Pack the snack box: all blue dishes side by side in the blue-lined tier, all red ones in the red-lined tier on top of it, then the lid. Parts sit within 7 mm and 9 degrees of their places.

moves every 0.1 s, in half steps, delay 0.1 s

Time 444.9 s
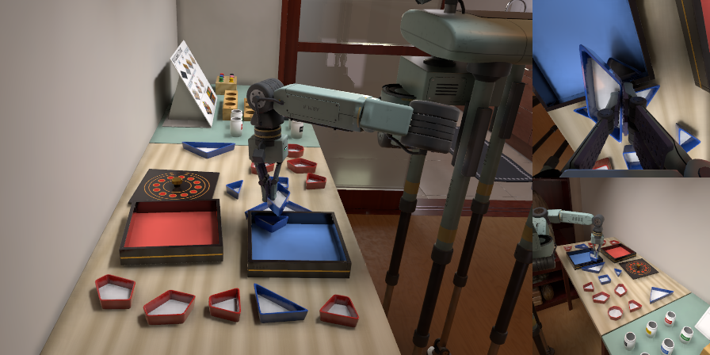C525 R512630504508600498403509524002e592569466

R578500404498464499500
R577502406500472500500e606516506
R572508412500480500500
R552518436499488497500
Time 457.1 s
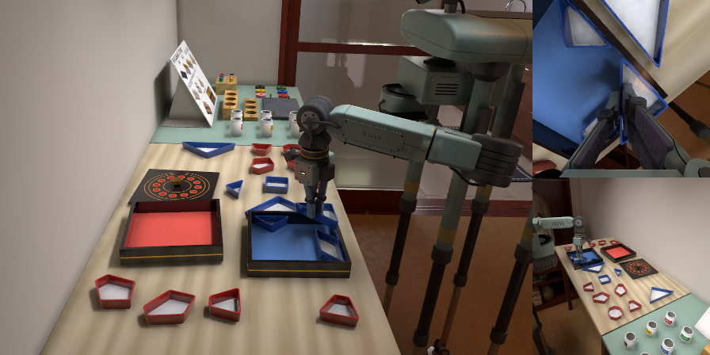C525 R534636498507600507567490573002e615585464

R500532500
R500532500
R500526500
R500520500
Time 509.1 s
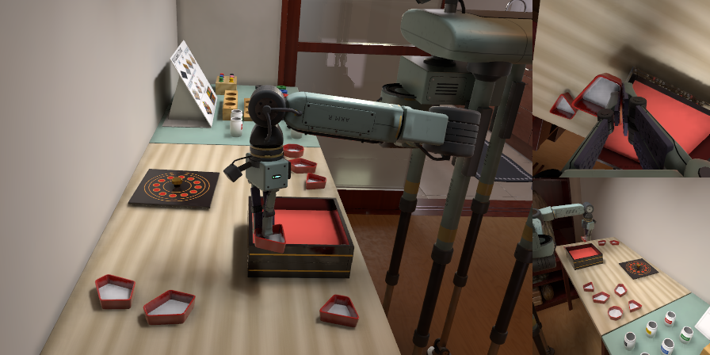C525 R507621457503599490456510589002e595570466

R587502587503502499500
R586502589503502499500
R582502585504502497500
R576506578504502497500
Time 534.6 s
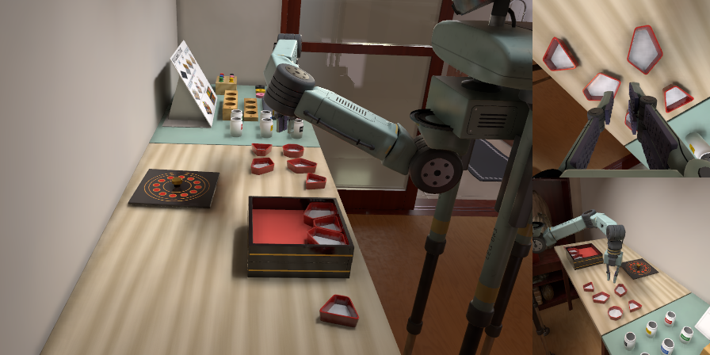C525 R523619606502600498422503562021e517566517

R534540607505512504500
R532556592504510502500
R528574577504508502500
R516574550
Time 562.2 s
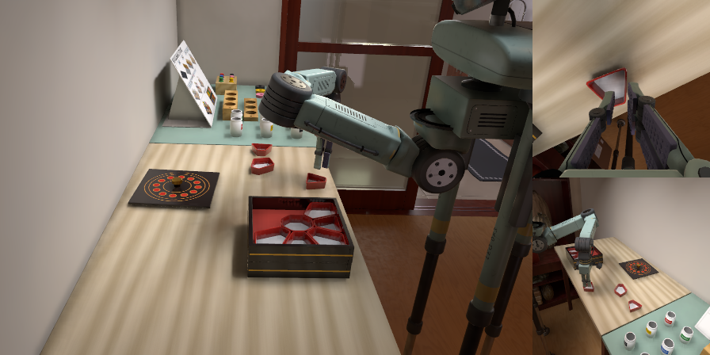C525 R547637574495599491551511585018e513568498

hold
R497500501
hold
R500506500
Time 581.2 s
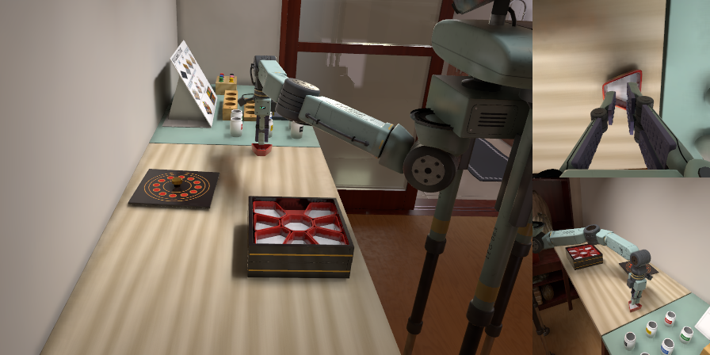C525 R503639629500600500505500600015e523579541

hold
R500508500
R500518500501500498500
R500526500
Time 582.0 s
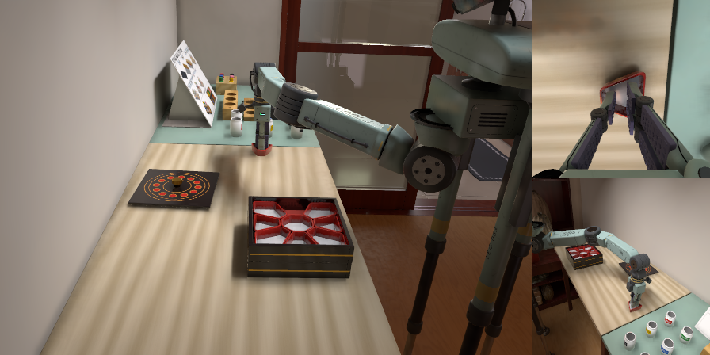C525 R503645629500600500505500600015e522583540

hold
hold
hold
hold
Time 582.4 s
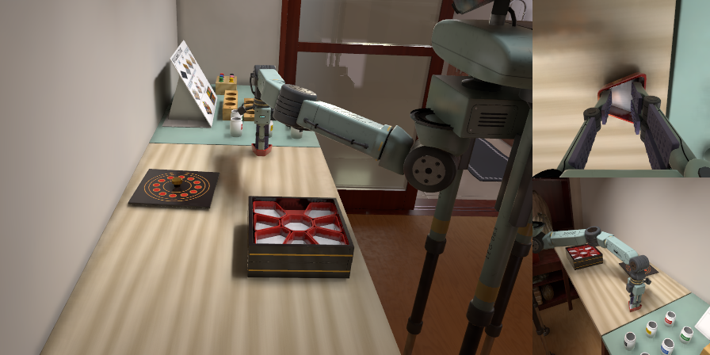C525 R503646629500600501505499600030e522583540

hold
hold
R500482500
R500460496
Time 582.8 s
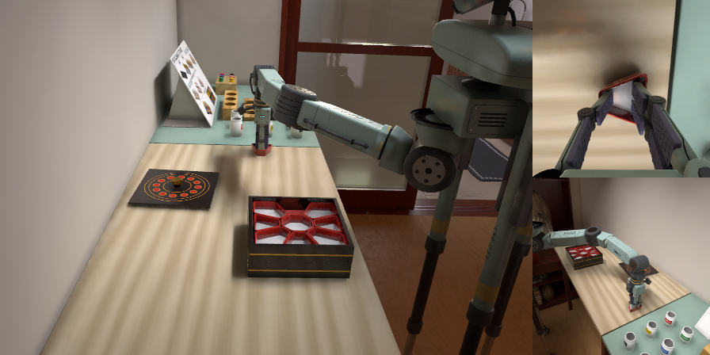C525 R503646629500600501505499600034e522582540

R503434479
R507422457
R510426432500498500500
R514438409498498499500
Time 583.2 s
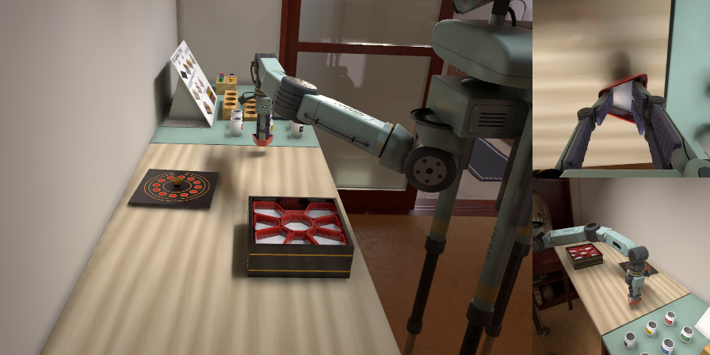C525 R504632622500600501505499600034e519573530

R517456398498498499500
R519466390
R520478388499498497500e484482389
R519484385e482508388
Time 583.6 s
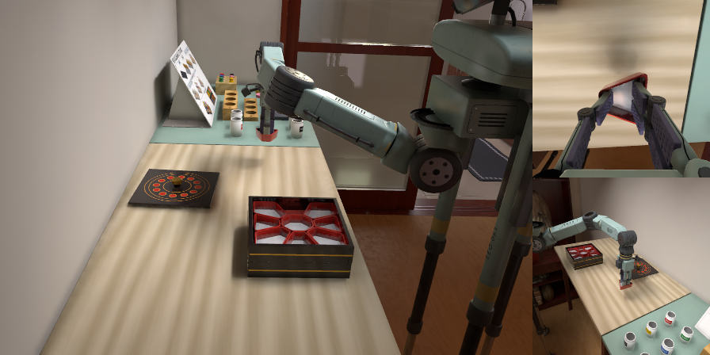C525 R507623600499600501503499600034e515565506

R519490385497496496500e487516392
R517492384e499504389
R519496385498498499500e510498385
R520498383498498499500
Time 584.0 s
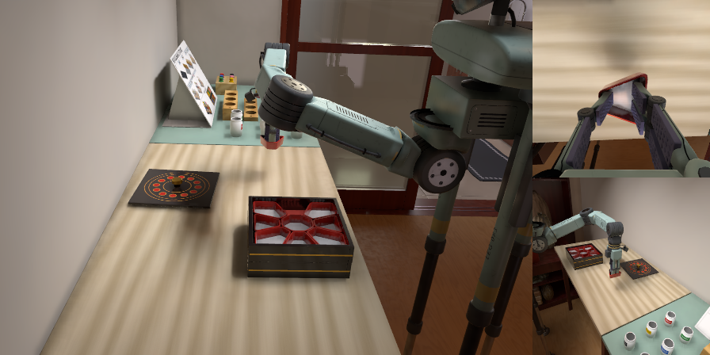C525 R510621579499600501501499600034e513567488

R519500385
R519502385499498497500
R519500385499498497500
R518500387499498497500
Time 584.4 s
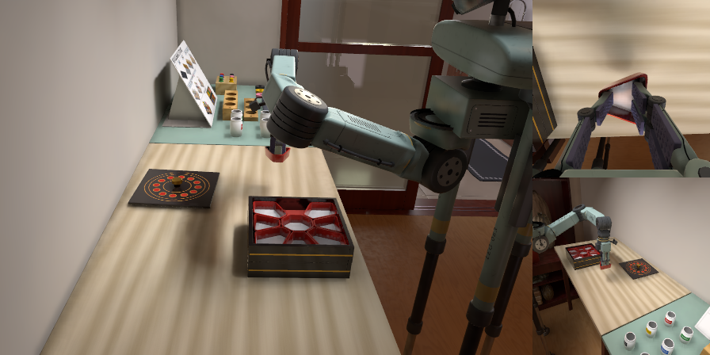C525 R514620554499600501500499600034e519567463

R520500383498498499500e555520393
R520500383498498499500e564520397
R520500383496498498500e578510400
R519502385499498497500e589512405
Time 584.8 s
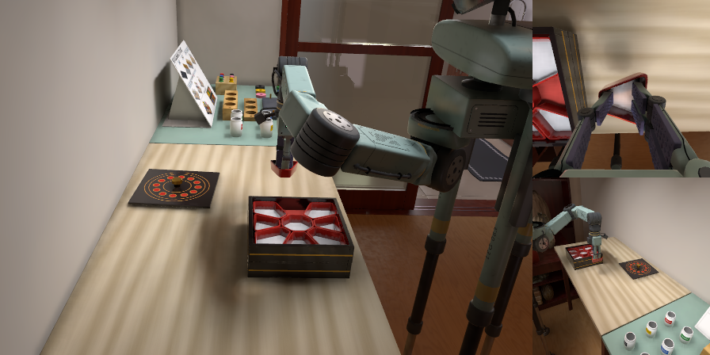C525 R518620529499600501498499600034e530570440

R519502390499498497500e587526413
R517504398
R513510426
R508516455
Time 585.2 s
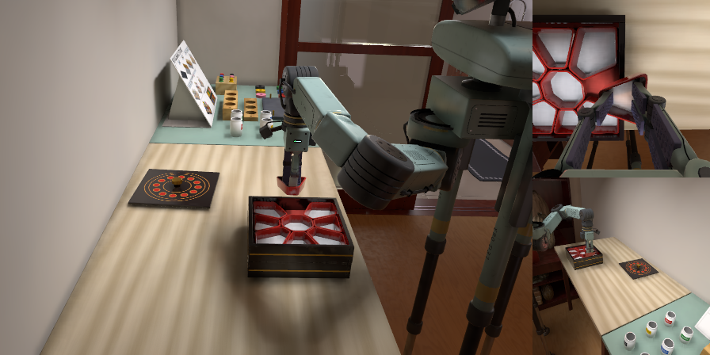C525 R522621506500600501497499600034e549575421

R503512479
hold
hold
R500500500
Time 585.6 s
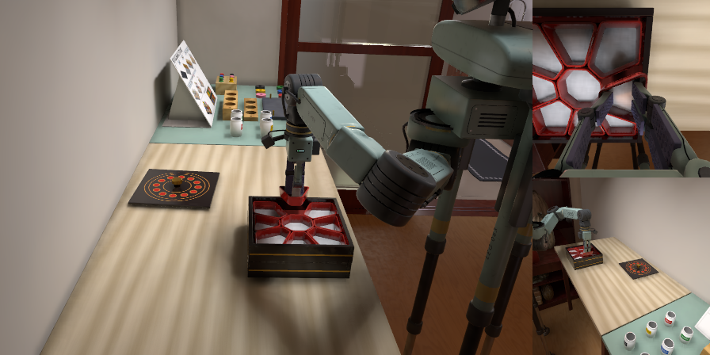C525 R523623500500600500497500600034e554578417

hold
R499504497
R499510497
R501520498
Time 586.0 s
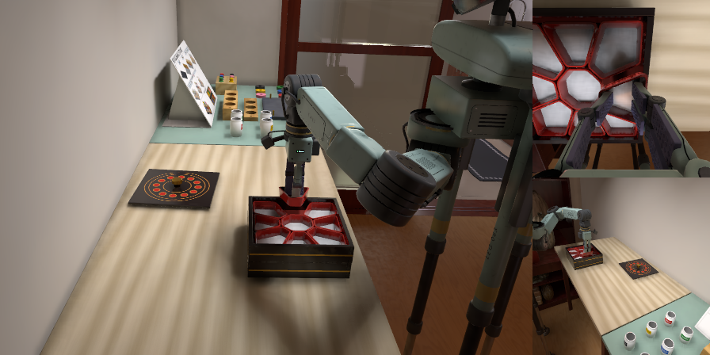C525 R522624500500600500497500600034e554578417

R500530500
R500532500
R500532500
R500526500
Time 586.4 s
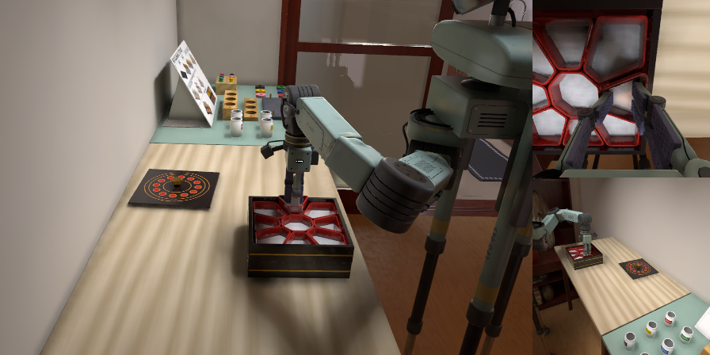C525 R523630500501600500497500600034e554581416

R500520500
R500510500
hold
hold
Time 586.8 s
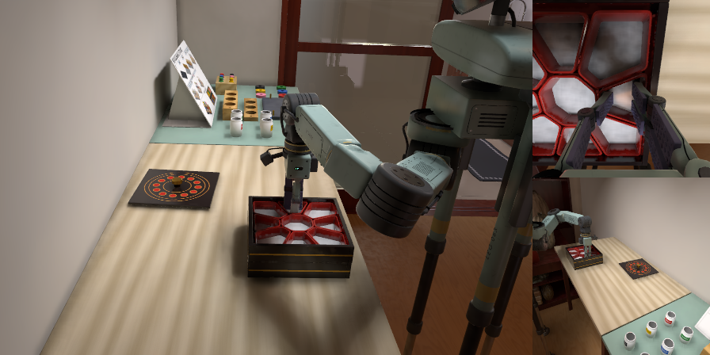C525 R522634500500600500497500600034e554583416

R500500500500498500490
R500500500500498500490
R500500500500500500490
R500500500500500500485
hold
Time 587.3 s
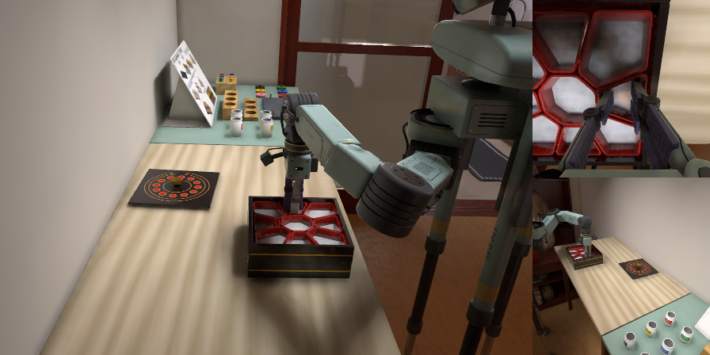C525 R522634500500600500496500600027e554583416

hold
hold
hold
hold
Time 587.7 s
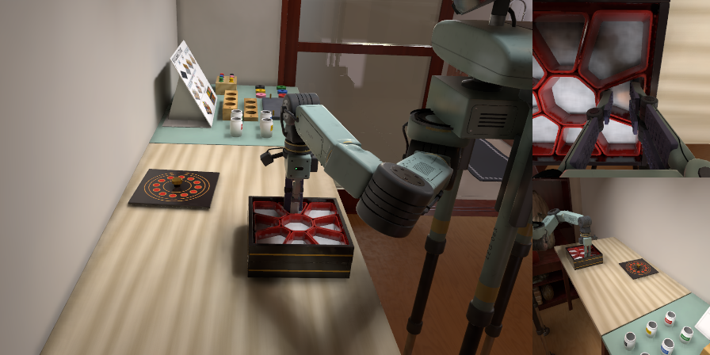C525 R522634500500600500496500600019e554583416

hold
R500498500
R500482500
R500462500
R497434501
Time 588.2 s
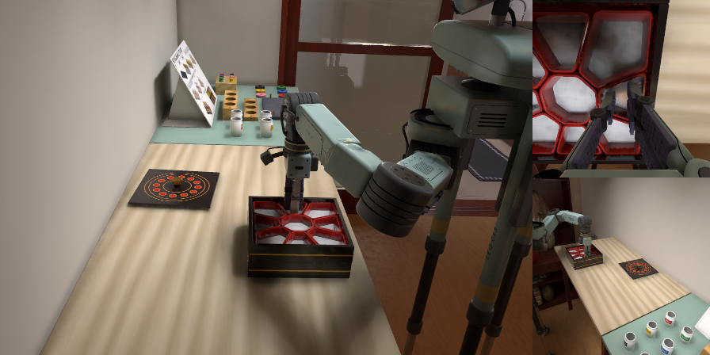C525 R522632500500600500496500600016e554582416

R488416507e489464515
R456432528500502500500
R423462550500502500532
R407486562
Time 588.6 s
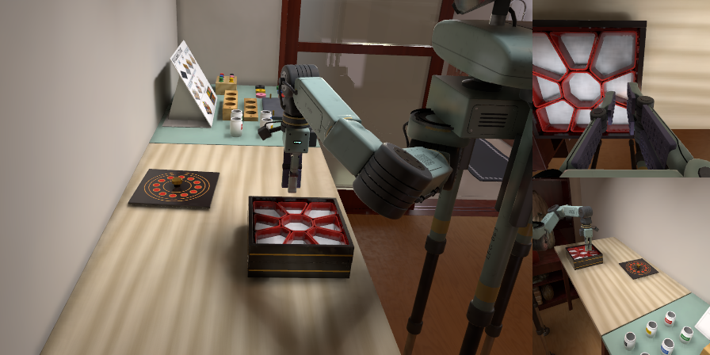C525 R516616504500600500497500600016e547573423

R401496564500502500500
R399500565
R400502566499502502500
R400502566500504504500
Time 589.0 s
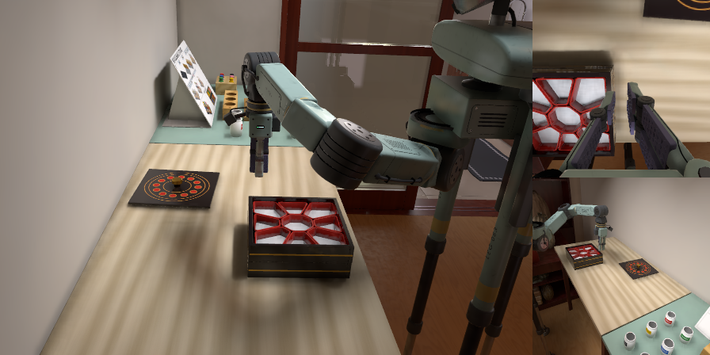C525 R495615517501600500498500600022e531570439

R400502566
R402504562501502503500e445510584
R399508565e445516593
R401516564501502503500
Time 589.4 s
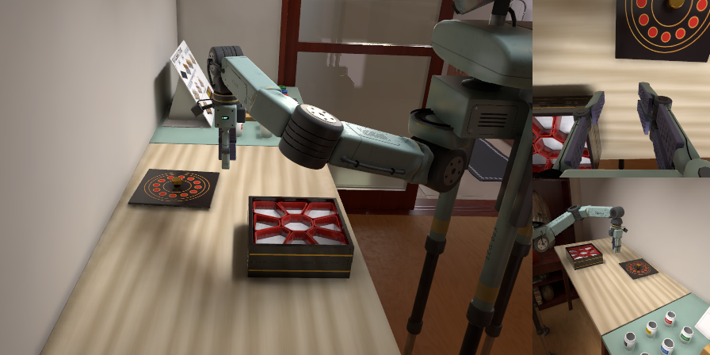C525 R474616532501600500500500600048e519572458

R401522564500504504500
R402530562
R408542558
R423558550501502503500
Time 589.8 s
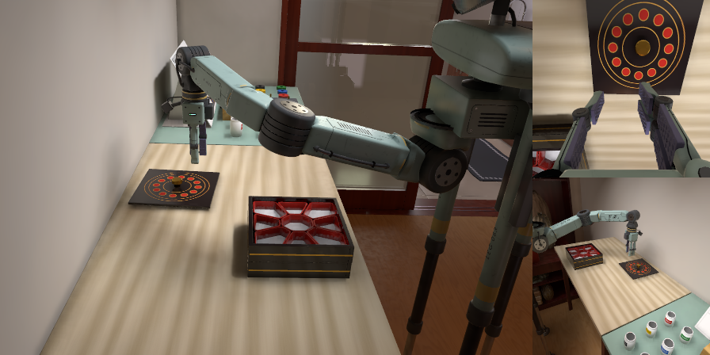C525 R454620545501600500502500600048e511576481

R440570538
R462566524
R481550511
R495526502
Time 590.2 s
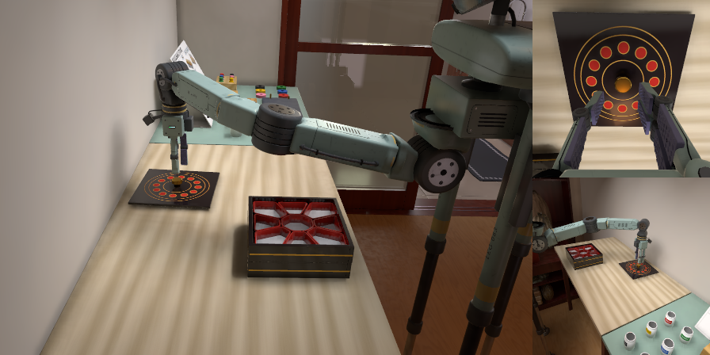C525 R443634553501600500503500600048e509583492

hold
R500502500
hold
hold
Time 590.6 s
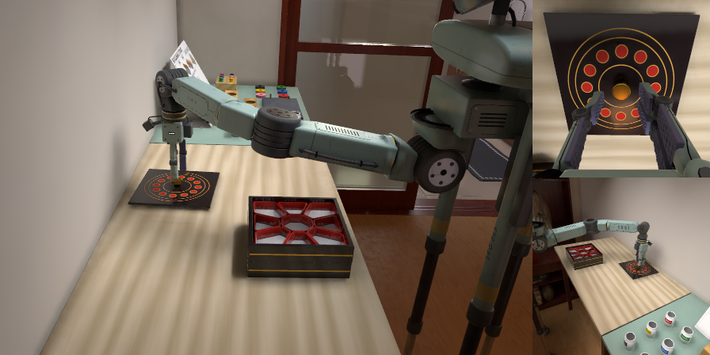C525 R443636553500600500503500600048e509584491

hold
R501510498498502499500
R501520498
R500528500500502500500
R498530499
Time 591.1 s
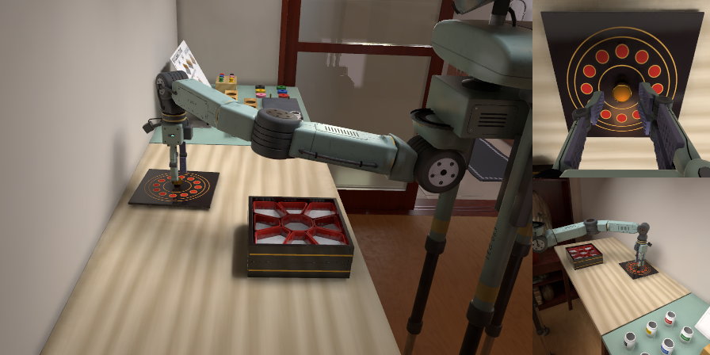C525 R443638553500600500504500600048e508585491

R498526499
R500522500
hold
R500504500
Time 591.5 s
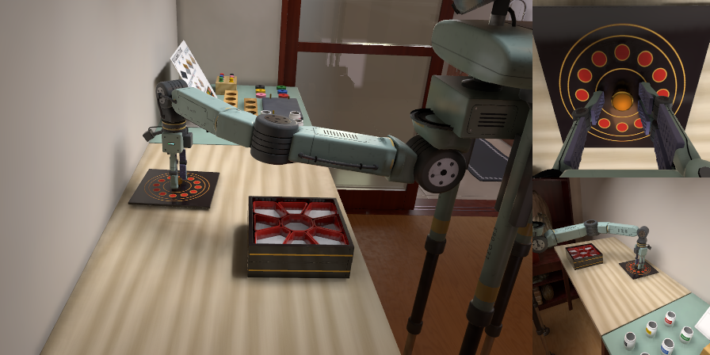C525 R443644552500600500504500600048e508588490

hold
R500500500500500500460
R500500500500500500460
R500500500500500500460
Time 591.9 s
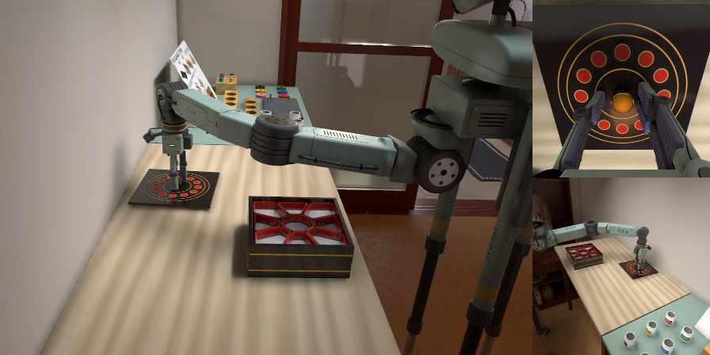C525 R443644552500600500504500600040e508588490

R500500500500500500460
hold
R500500500
hold
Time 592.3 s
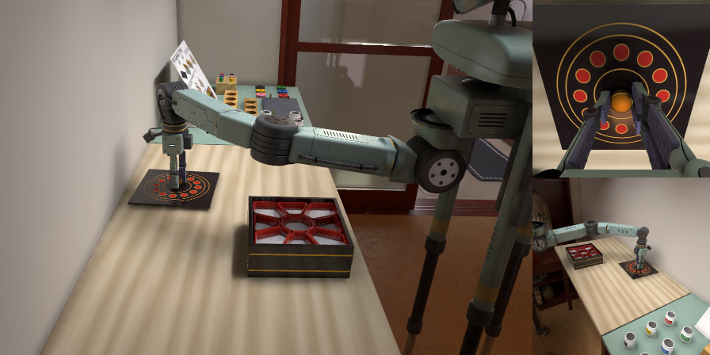C525 R443644552500600500504500600028e508588490

hold
hold
hold
R500482500
R500462500
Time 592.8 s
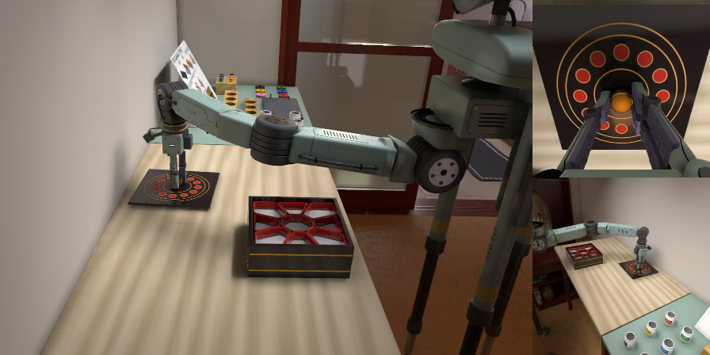C525 R443644552500600500504500600028e508588490

R502434501
R504414497
R518414486
R533426471
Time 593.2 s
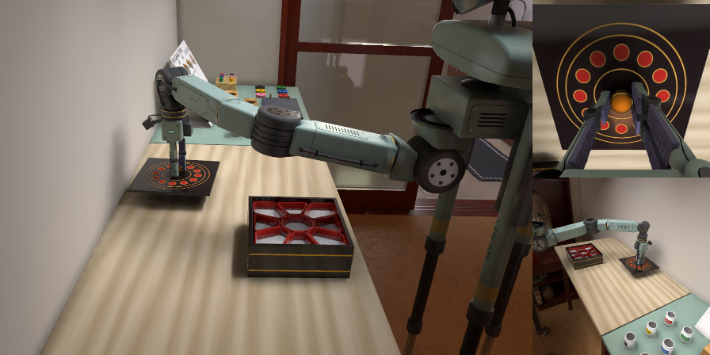C525 R443630552500600500504500600028e509579490

R550444455
R560462447500498500500
R568476441
R569484442499498497500
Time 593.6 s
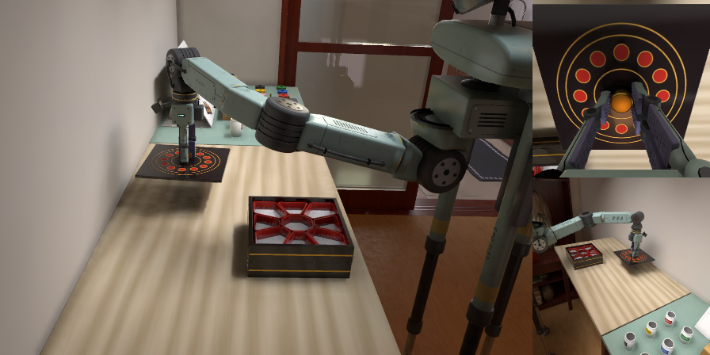C525 R454619542498600500503500600028e514574472

R568490441
R569492442501498498500
R570496440
R570496440499498497500e537506427
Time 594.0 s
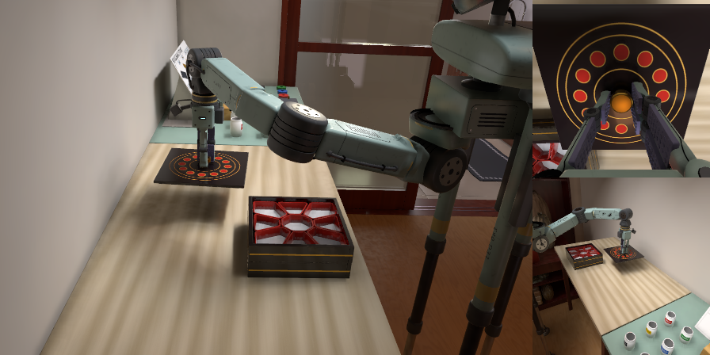C525 R469617530498600500502500600028e521572453

R570498440500498496500e540508430
R570500440501498498500
R570498440501496498500
R569498442
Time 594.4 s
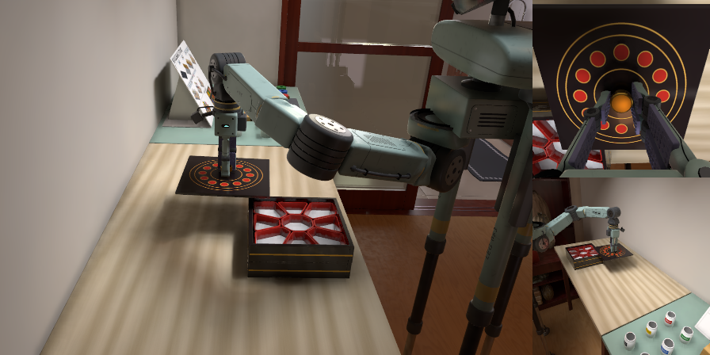C525 R484617517499600500500500600028e531572438

R568498441499498497500
R570498440
R570498440
R570498440501498498500
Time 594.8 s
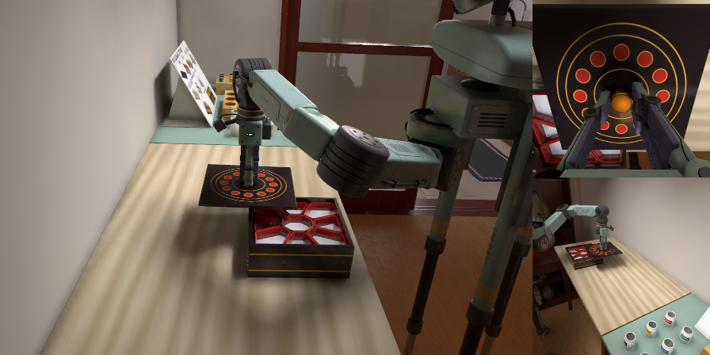C525 R498617504499600500499500600028e544573425

R570498440
R570498440501498498500e591486452
R568500441e595484458
R566502445498498499500
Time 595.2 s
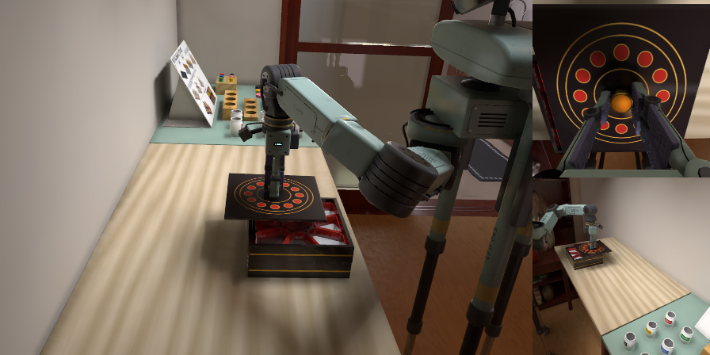C525 R511617493499600500498500600028e558573416

R551510458
R532514473
R516508485
hold
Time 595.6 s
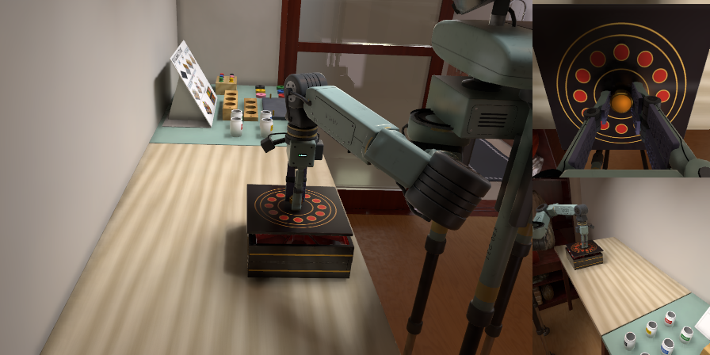C525 R522620483499600499497500600028e572575410

R500498500
hold
hold
R499500502504498502500
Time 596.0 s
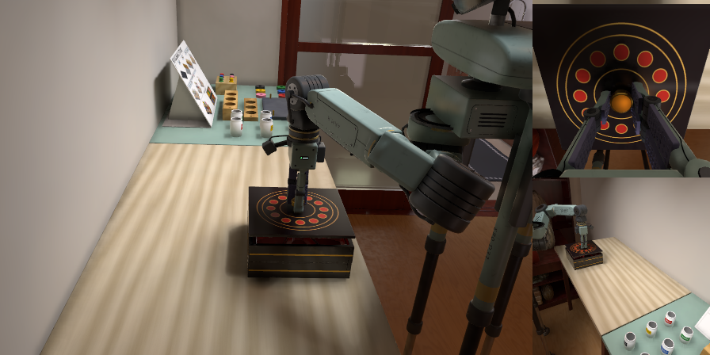C525 R523620482500600499497501600028e573576409

R499504502507498503500
R499508502
R500508500504500502500
R500506500
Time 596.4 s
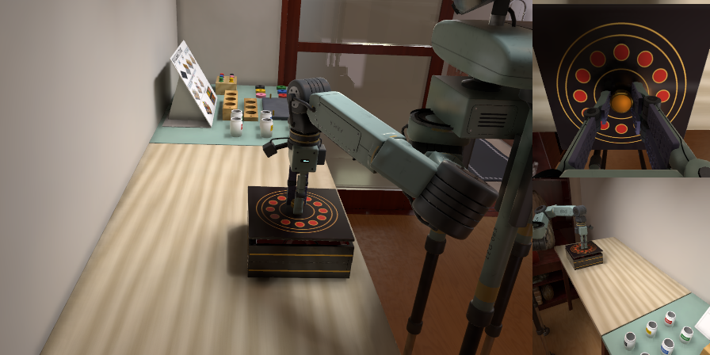C525 R523621483498600503496497600028e574578408

R500504500
hold
R503498499
R504498495
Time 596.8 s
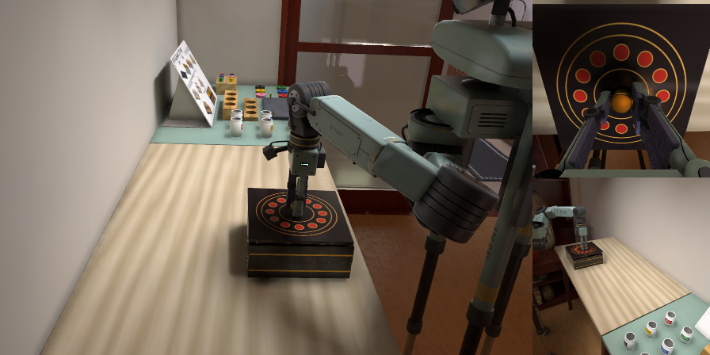C525 R523623483498600504496496600028e575579408

R505498494501500498500
R504500495
R503502499499500497500
R502504501497500496500
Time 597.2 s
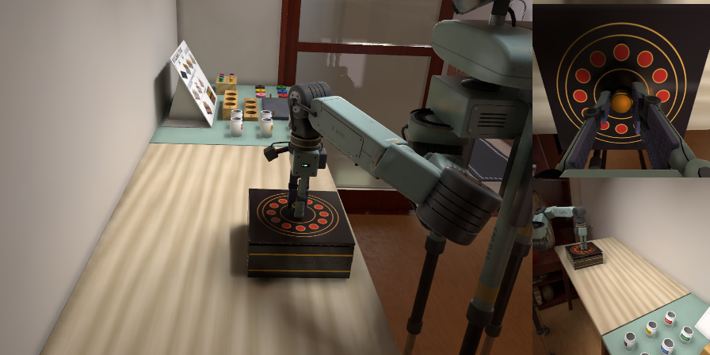C525 R523623482498600504497496600028e576580407

R500506500497500496500
R500506500496498498500
R501506503496498500500
R499504502496500500500
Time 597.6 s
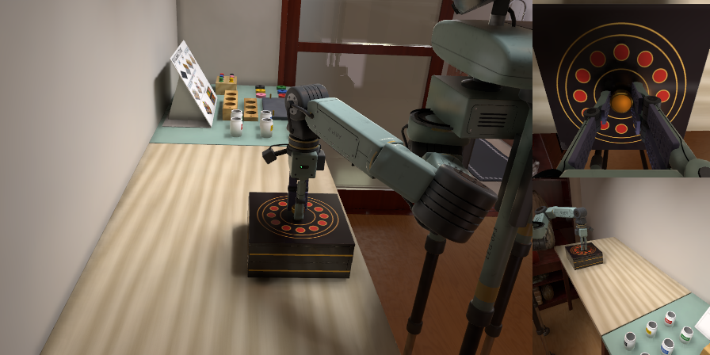C525 R523625482500600501497499600028e574578408

R499502502496500498500
R499502502
hold
hold
